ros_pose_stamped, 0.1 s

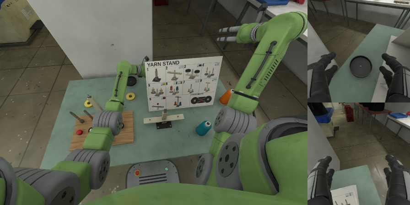R 622 -469 358, 83 -18 -53, -21 -98 0, 126, tips 18 -74 147, 18 74 147, -18 74 147, -18 -74 147. L 714 -97 90, 41 -74 -53, -87 -49 0, 111, tips 19 64 147, 18 -64 147, -18 -63 147, -18 63 147. Base. Camera 103 -10 668, 53 -6 -85, -12 -99 0
right_pose: {position: {x: 0.6216, y: -0.4690, z: 0.3580}, orientation: {x: 0.870, y: -0.092, z: 0.482, w: 0.052}}
right_gripper: {position: 0.1261}
right_thumb: {thumb_x: 0.0184, thumb_y: -0.0739, thumb_z: 0.1466}
right_index: {index_x: 0.0184, index_y: 0.0737, index_z: 0.1467}
right_middle: {middle_x: -0.0184, middle_y: 0.0738, middle_z: 0.1467}
right_ring: {ring_x: -0.0184, ring_y: -0.0738, ring_z: 0.1467}
left_pose: {position: {x: 0.7137, y: -0.0973, z: 0.0902}, orientation: {x: 0.754, y: -0.443, z: 0.417, w: 0.247}}
left_gripper: {position: 0.1114}
left_thumb: {thumb_x: 0.0185, thumb_y: 0.0639, thumb_z: 0.1469}
left_index: {index_x: 0.0184, index_y: -0.0635, index_z: 0.1471}
left_middle: {middle_x: -0.0184, middle_y: -0.0635, middle_z: 0.1470}
left_ring: {ring_x: -0.0184, ring_y: 0.0635, ring_z: 0.1469}
base: {forward: 0.0000, left: 0.0000, turn_left: 0.000}

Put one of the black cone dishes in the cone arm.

right_pose: {position: {x: 0.6215, y: -0.4689, z: 0.3581}, orientation: {x: 0.870, y: -0.092, z: 0.483, w: 0.051}}
right_thumb: {thumb_x: 0.0184, thumb_y: -0.0738, thumb_z: 0.1467}
right_index: {index_x: 0.0184, index_y: 0.0736, index_z: 0.1467}
right_middle: {middle_x: -0.0184, middle_y: 0.0736, middle_z: 0.1467}
right_ring: {ring_x: -0.0184, ring_y: -0.0736, ring_z: 0.1467}
left_pose: {position: {x: 0.7128, y: -0.1124, z: 0.0831}, orientation: {x: 0.744, y: -0.460, z: 0.411, w: 0.256}}
left_gripper: {position: 0.1117}
left_thumb: {thumb_x: 0.0185, thumb_y: 0.0639, thumb_z: 0.1466}
left_index: {index_x: 0.0184, index_y: -0.0634, index_z: 0.1470}
left_middle: {middle_x: -0.0184, middle_y: -0.0637, middle_z: 0.1469}
left_ring: {ring_x: -0.0184, ring_y: 0.0632, ring_z: 0.1468}
base: {forward: -0.0001, left: -0.0001, turn_left: 0.000}
